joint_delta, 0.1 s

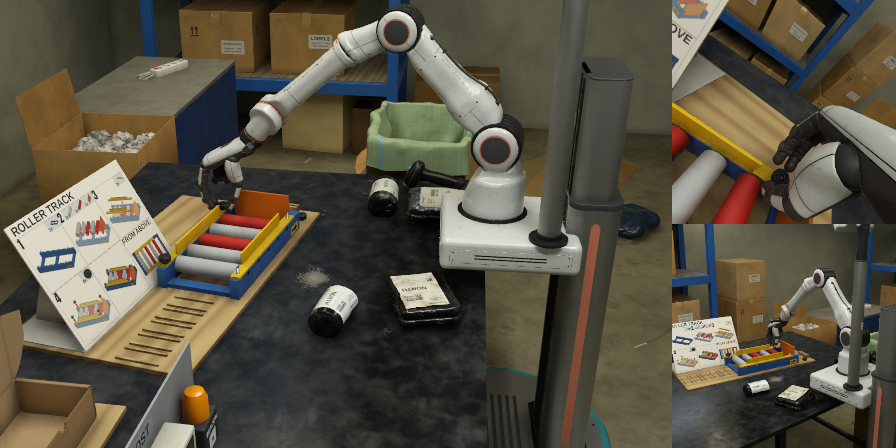R joints 9 37 94 -6 12 0, 777 -95 91, 2 -1 -100, 99 -17 2, 30, tips 32 44 176, 34 95 178, 9 96 178, -14 57 93, -31 55 85. Torso joints 521. Base. Camera 209 1901 977, 12 -90 -42, -99 -13 0

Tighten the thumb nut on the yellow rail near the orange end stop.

R514506489704520241506t490494501r500500499l500500500 B500500499
